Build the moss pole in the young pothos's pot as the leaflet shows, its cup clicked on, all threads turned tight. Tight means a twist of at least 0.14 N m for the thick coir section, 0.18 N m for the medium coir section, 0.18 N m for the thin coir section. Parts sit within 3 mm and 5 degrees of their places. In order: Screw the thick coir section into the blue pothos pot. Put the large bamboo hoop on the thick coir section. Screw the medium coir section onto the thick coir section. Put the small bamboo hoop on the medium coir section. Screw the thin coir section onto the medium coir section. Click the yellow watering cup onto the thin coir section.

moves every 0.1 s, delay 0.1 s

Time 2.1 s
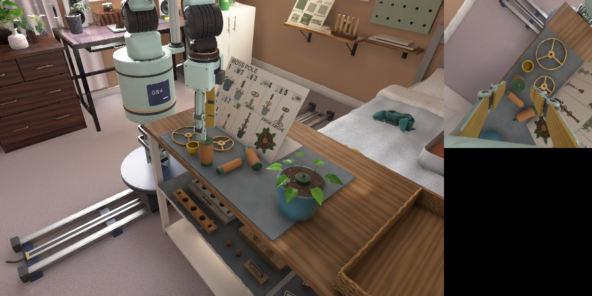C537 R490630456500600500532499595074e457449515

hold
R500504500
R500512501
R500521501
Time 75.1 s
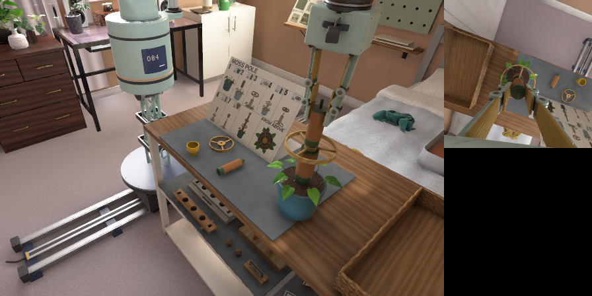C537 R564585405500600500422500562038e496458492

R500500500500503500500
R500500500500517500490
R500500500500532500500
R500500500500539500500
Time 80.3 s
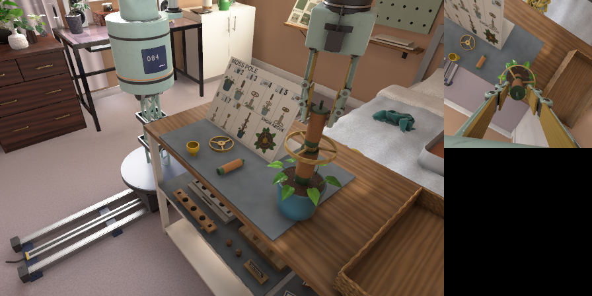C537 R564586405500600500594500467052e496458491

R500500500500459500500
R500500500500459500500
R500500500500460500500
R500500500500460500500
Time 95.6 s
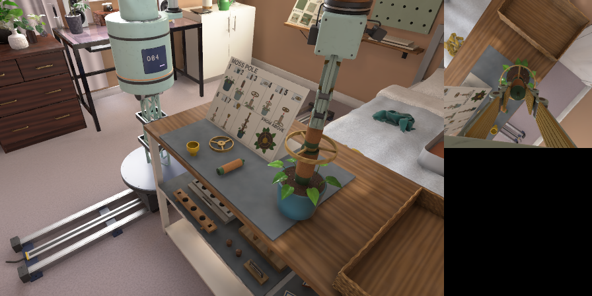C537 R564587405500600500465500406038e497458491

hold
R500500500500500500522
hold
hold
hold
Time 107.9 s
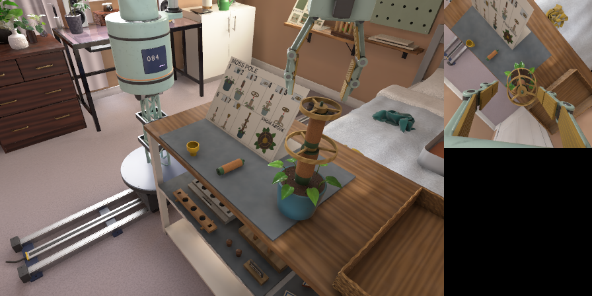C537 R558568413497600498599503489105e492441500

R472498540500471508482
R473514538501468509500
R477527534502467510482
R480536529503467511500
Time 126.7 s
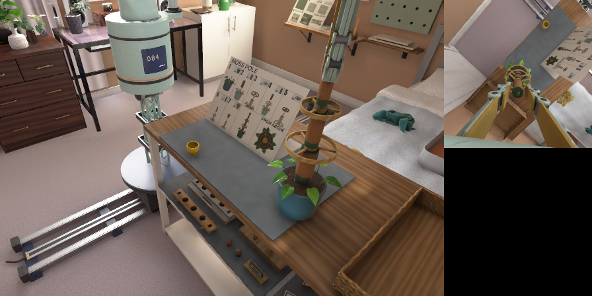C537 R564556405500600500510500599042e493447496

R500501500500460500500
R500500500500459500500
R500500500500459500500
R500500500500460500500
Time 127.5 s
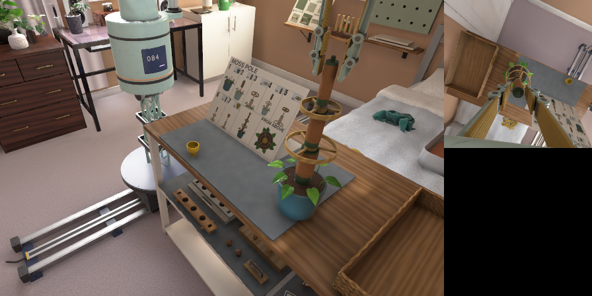C537 R564556405500600500411500545042e493448496

R500500500500486500500
hold
hold
R500500500500501500475
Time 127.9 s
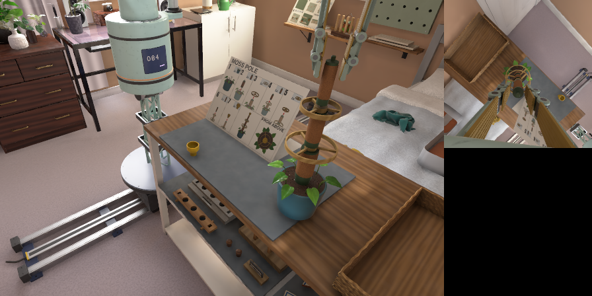C537 R564556405500600500403500526042e493448496

hold
hold
hold
hold
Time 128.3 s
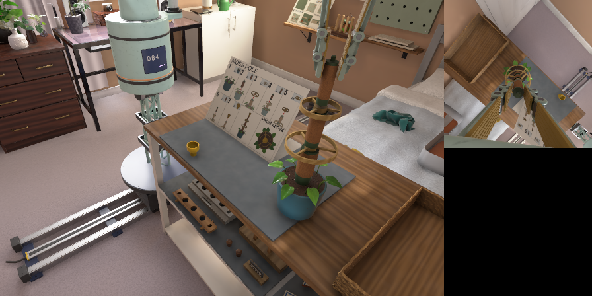C537 R564556405500600500404500527029e493448496

hold
R500500500500504500500
R500500500500518500500
R500500500500533500500
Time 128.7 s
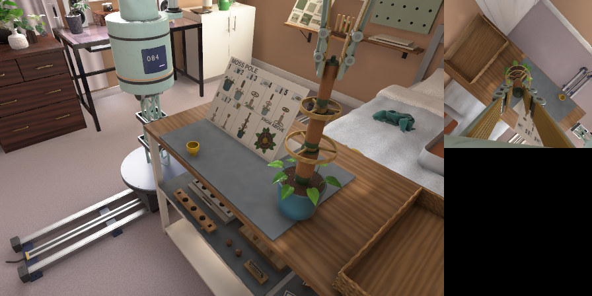C537 R564556405500600500405500532028e493448496

R500500500500540500500
R500500500500540500500
R500500500500540500500
R500500500500540500500
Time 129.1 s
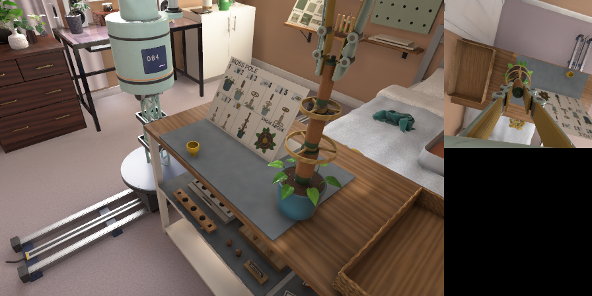C537 R564556405500600500438500578028e493448496

R500500500500541500500
R500500500500541500500
R500500500500540500500
R500500500500540500500
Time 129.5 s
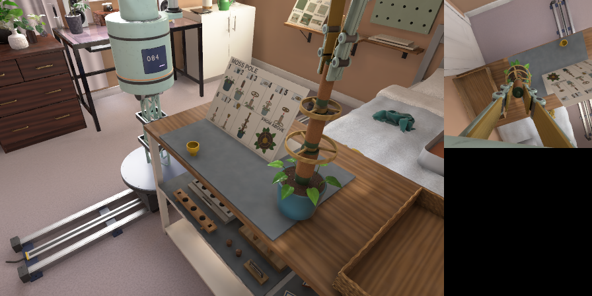C537 R564556405500600500494500600028e493447496

R500500500500541500500
R500500500500541500500
R500500500500540500500
R500500500500540500500
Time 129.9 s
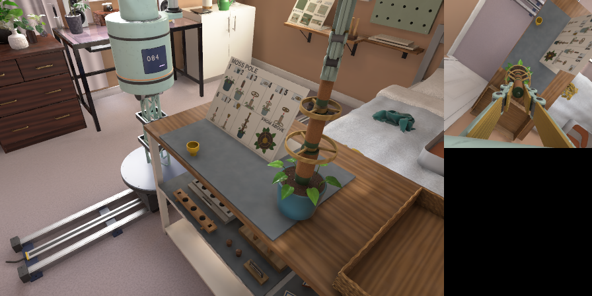C537 R564556405500600500552500586028e493447496

R500500500500540500500
R500500500500540500500
R500500500500541500500
R500500501500541500500
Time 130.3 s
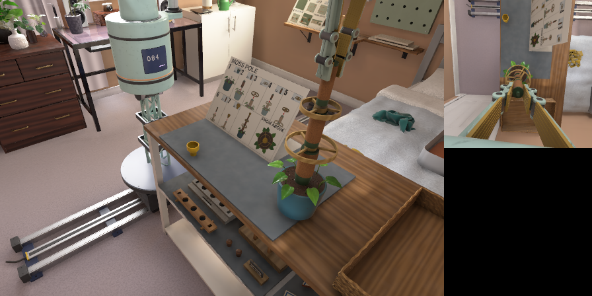C537 R564556405500600500591500542028e493447496

R500500501500541500500
R500500500501540500500
R500500500501540500500
R500500500500540500500
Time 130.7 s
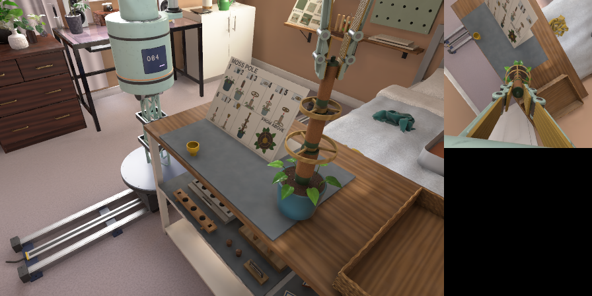C537 R564556405500600500598500482028e493447496

R500500501500541500500
R500500500500541500500
R500500500500540500500
R501500500500540500500
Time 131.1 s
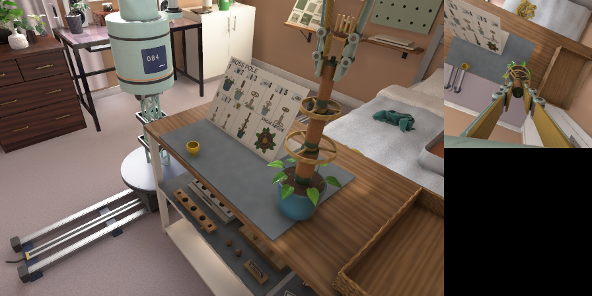C537 R564556405500600500571500429028e493447496

R501500500500541500500
R500500500500541500500
R500500501500540500500
R500500500500540500500
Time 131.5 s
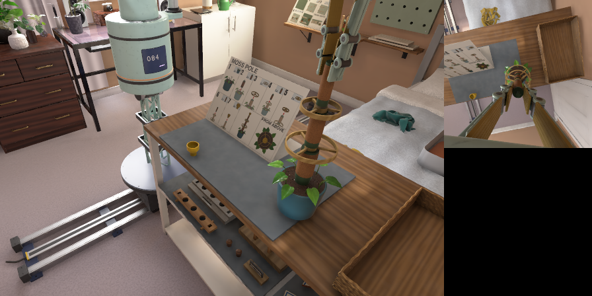C537 R564556405500600500518500402028e493447496

R501500500500540500500
R500500500500541500500
R500500500500541500500
R500500500500534500513
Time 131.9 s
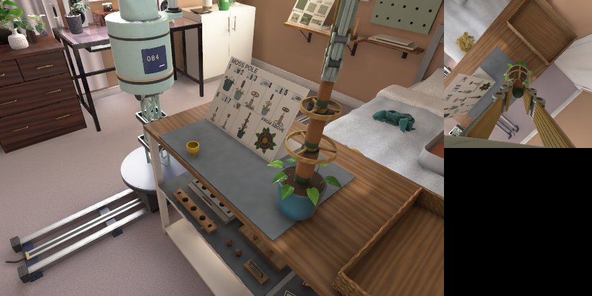C537 R564556405500600500459500409028e493448496

R500500500500519500500
hold
hold
hold
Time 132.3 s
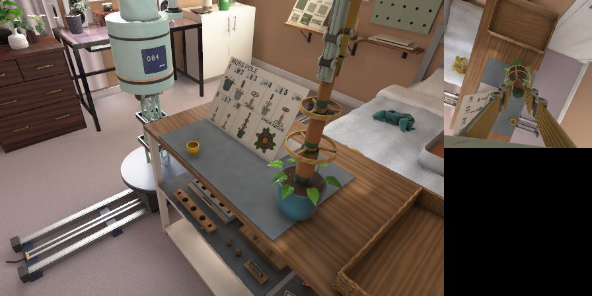C537 R564556405500600500438500422041e493448496

hold
R500500500500493500500
R500500500500478500500
R500500500500465500500
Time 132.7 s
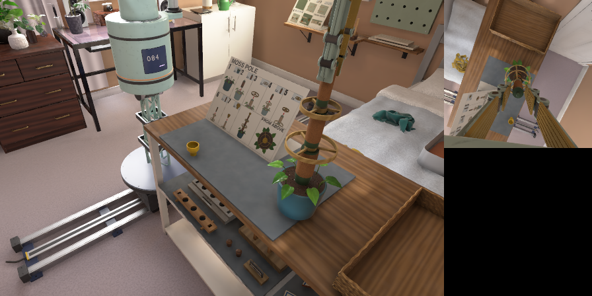C537 R564556405500600500450500413041e493448496

R500500500500460500500
R500500500500459500500
R500500500500459500500
R500500500501460500500
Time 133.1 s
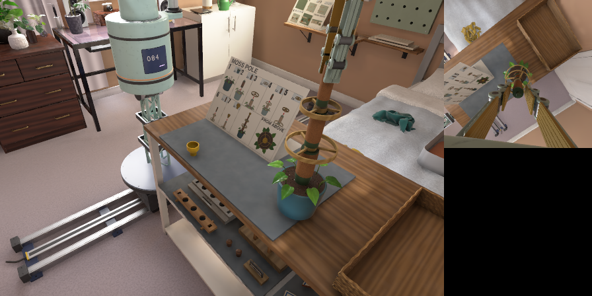C537 R564556405500600500508500400041e493447496

R500500500501460500500
R500501500500460500500
R500500500500460500500
R500500500500460500500
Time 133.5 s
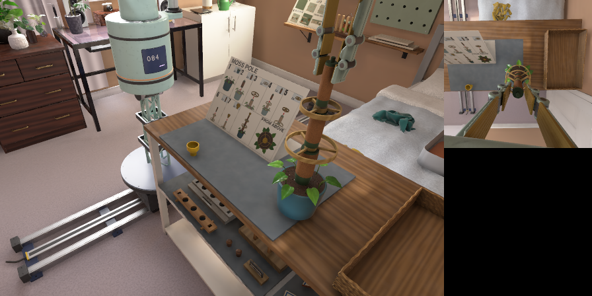C537 R564556405500600500563500422041e493448496

R500500500500459500500
R500500500500459500500
R500499500500460500500
R500501500500460500500
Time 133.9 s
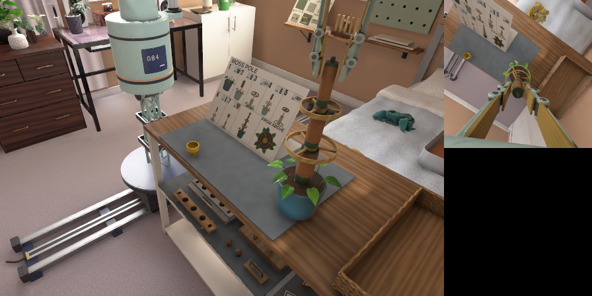C537 R564556405500600500596500472041e493448496

R500500500500460500500
R500499500500460500500
R500500500500460500500
R500501500500459500500
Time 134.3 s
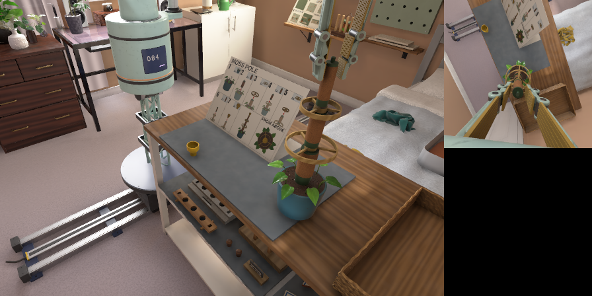C537 R564556405500600500595500531041e493447496

R500500500500459500500
R500500500500460500500
R500500500500460500500
R500500500500460500500
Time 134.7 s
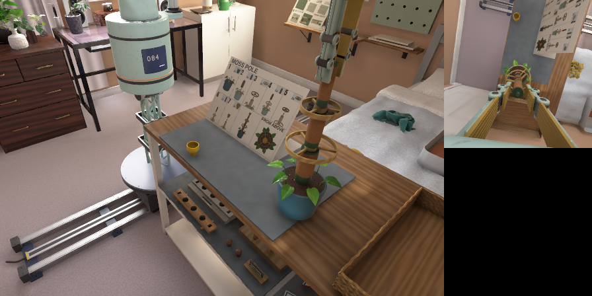C537 R564556405500600500560500580041e493447496

R500500500500460500500
R500500500500460500500
R500499500500460500500
R500500500500459500500
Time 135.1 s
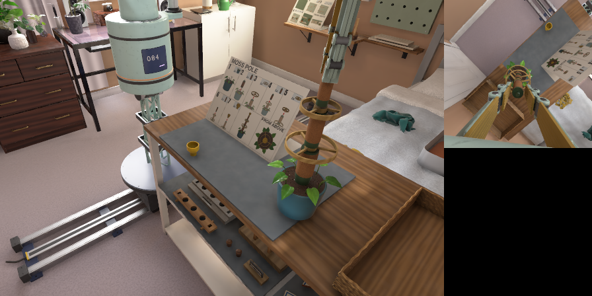C537 R564556405500600500505500600041e493447496

R500501500500459500500
R500500500500460500500
R500500500500460500500
R500500500500460500500
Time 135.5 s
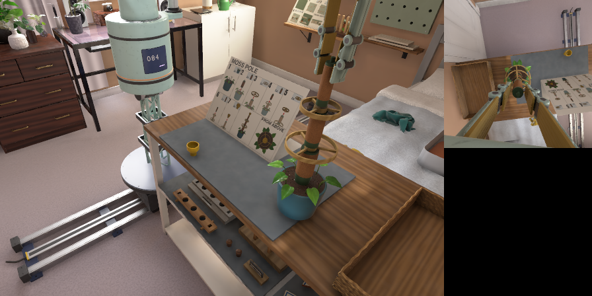C537 R564556405500600500447500585041e493448496

R500500500500460500500
R500500500500460500500
R500500500500459500500
R500500500500468500500
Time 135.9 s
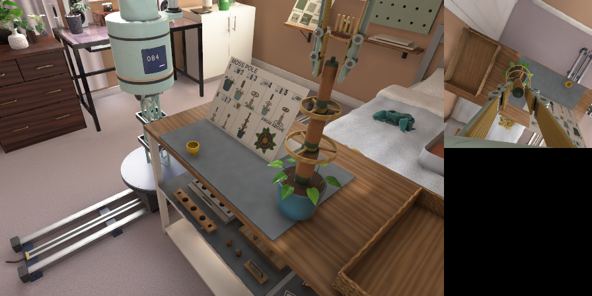C537 R564556405500600500408500539041e493448496

R500500500500485500500
hold
R500500500
hold
R500500500500500500476
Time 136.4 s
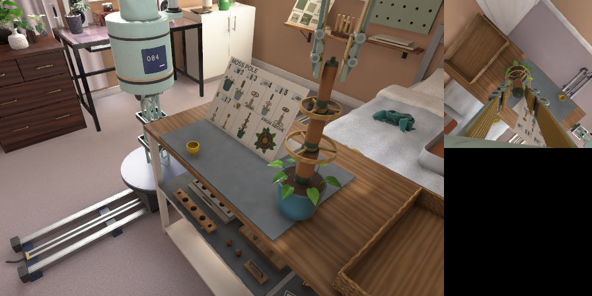C537 R564556405500600500404500527041e493448496

R500500500
hold
hold
hold
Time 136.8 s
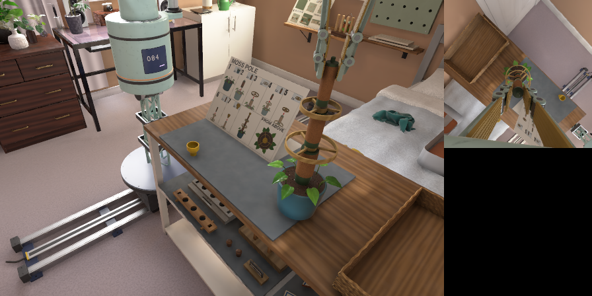C537 R564556405500600500404500526028e493448496

hold
R500500500500509500500
R500500500500525500500
R500500500500537500500
R500500500500540500500
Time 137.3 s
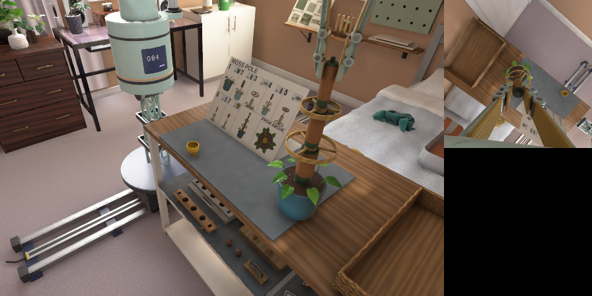C537 R564556405500600500413500549028e493448496

R500500500500540500500
R500500500500540500500
R500500500500541500500
R500500500500541500500
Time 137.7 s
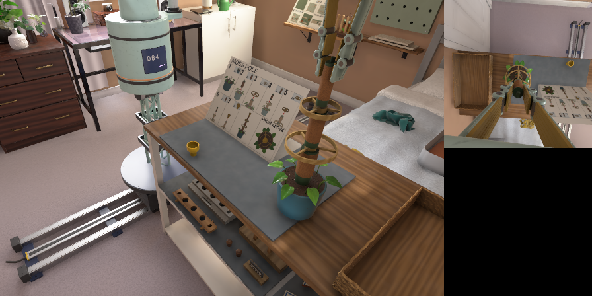C537 R564557405500600500456500590028e493447496

R500500500500540500500
R500500500500540500500
R500500500500541500500
R500500500500541500500
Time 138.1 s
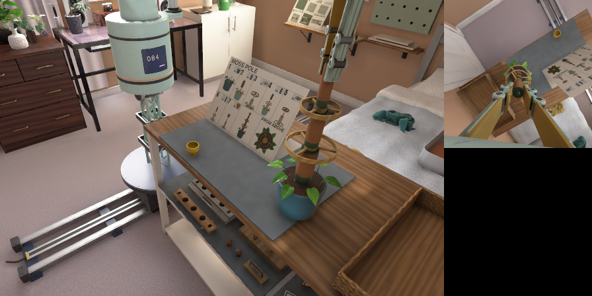C537 R564557405500600500515500599028e493447496

R500500500500540500500
R500500500500540500500
R500500500500540500500
R500500500500540500500
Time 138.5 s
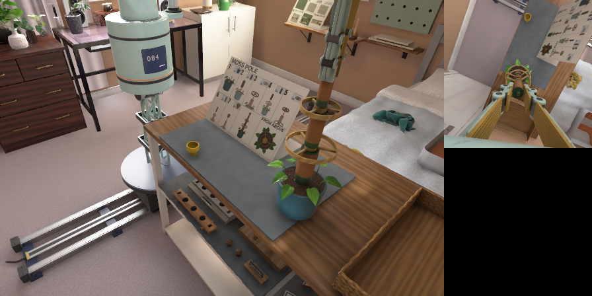C537 R564557405500600500568500573028e493447496

R500500500500540500500
R500500500500541500500
R500500501500541500500
R500500501500540500500
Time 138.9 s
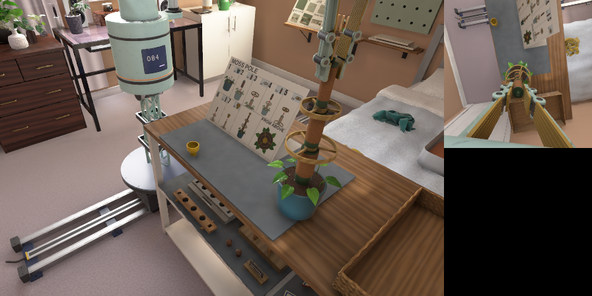C537 R564557405500600500598500521028e493447496

R500500500500540500500
R500500500501540500500
R500500500501541500500
R500500501500541500500
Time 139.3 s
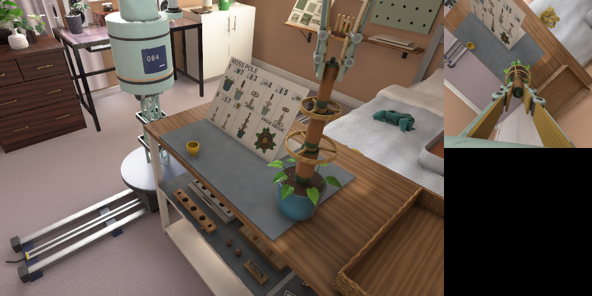C537 R564557405500600500593500462028e493448496

R500500501500540500500
R500500500500540500500
R500500500500541500500
R501500500500541500500
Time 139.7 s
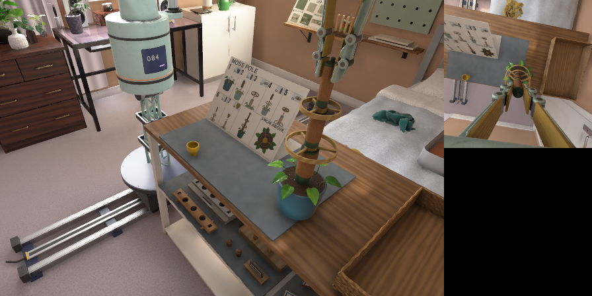C537 R564557405500600500555500416028e493447496

R501500500500540500500
R500500500500540500500
R500501500500540500500
R500500500500541500500
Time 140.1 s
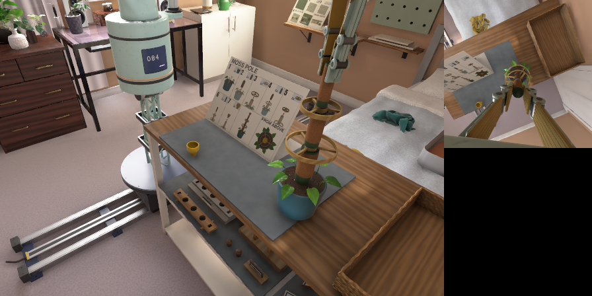C537 R564557405500600500497500400028e493448496

R501500500500541500500
R500500500500540500514
R500500500500528500500
R500500500500512500500
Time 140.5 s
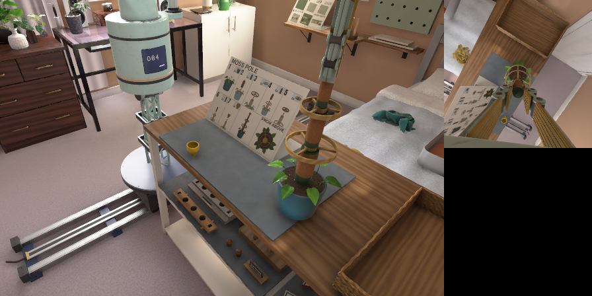C537 R564557405500600500442500418028e493448496

hold
hold
hold
hold
R500500500500488500500
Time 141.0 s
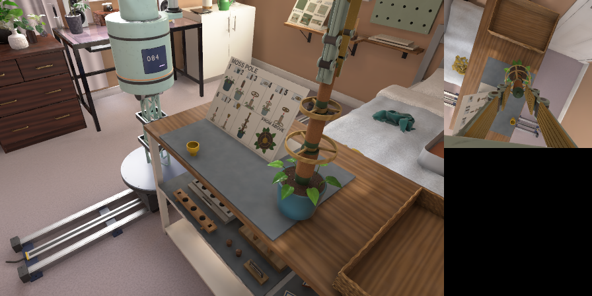C537 R564557405500600500438500421042e493448496

R500500500500472500500
R500500500500462500500
R500500500500459500500
R500500500500459500500
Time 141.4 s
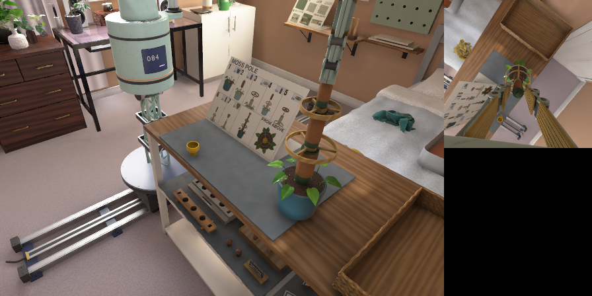C537 R564557405500600500476500403042e493448496

R500500500500459500500
R500500500500459500500
R500500500500460500500
R500500500500460500500
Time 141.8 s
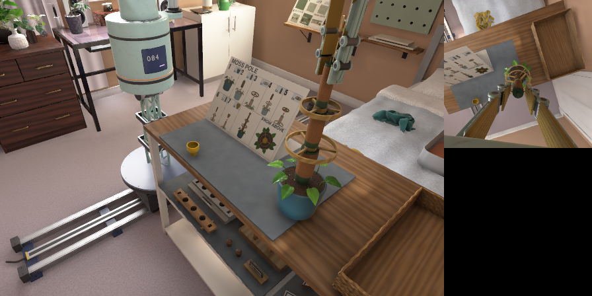C537 R564557405500600500536500407042e493447496

R500500500500460500500
R500500500500459500500
R500500500500459500500
R500500500500460500500
